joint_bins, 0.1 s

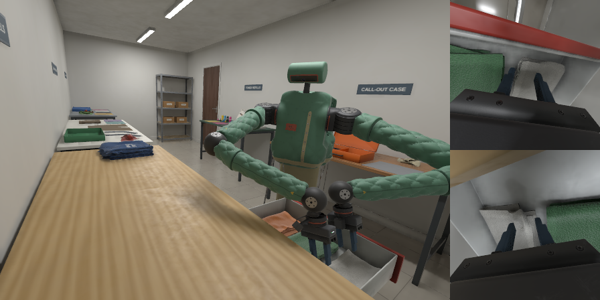R joints 77 11 -100 90 69 -61 -68, 737 231 736, 15 27 -95, -44 -84 -31, 41. L joints 68 60 -95 125 53 -89 42, 602 314 736, 14 27 -95, 45 84 30, 41. Torso joints 633. Base. Camera 1466 208 1264, -86 -45 -24, -48 88 6

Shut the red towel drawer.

132 126 128 127 135 120 126 111 131 130 130 129 138 131 125 110 128 128 128 128
